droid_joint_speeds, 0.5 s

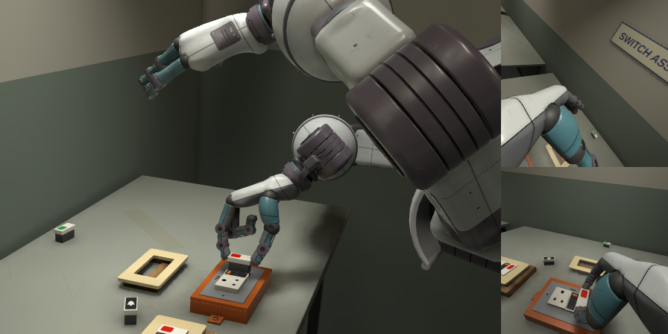R joints 120 14 -79 129 49 -87 106, 516 246 924, -8 39 -92, 97 23 2, 23, tips 23 28 153, 24 87 155, 9 56 79. L joints 43 118 31 131 87 -74 150, 614 317 1264, 72 -43 -55, -34 -90 26, 119, tips 21 14 152, 30 -130 154, 6 -130 154. Torso joints 273. Base. Camera -47 1185 1420, 49 -82 -28, -85 -53 7

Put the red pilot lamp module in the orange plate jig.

[-0.04, 0.01, -0.06, 0.01, -0.07, 0.03, 0.02, 0.94, 0.000, 0.000, 0.000, 0.000, 0.000, 0.000, 0.000, 0.000, 0.000, 0.00, 0.00, 0.00, 0.00, 0.00, 0.00, 0.00, 0.00, 0.000, 0.000, 0.000, 0.000, 0.000, 0.000, 0.000, 0.000, 0.000, 0.000, 0.000, 0.000, 0.000]
